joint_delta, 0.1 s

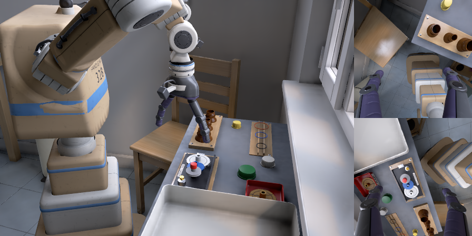R joints 143 43 -121 131 -71 29 41, 308 -286 927, 0 0 -100, -68 73 0, 126, tips 0 -75 146, 0 74 147. L joints 129 12 -113 100 -70 32 -93, 387 135 923, 0 0 -100, 0 -100 0, 126, tips 0 75 146, 0 -74 147. Torso joints 391. Base. Camera 160 -1008 1311, 17 89 -43, 98 -19 0

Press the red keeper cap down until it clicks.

done
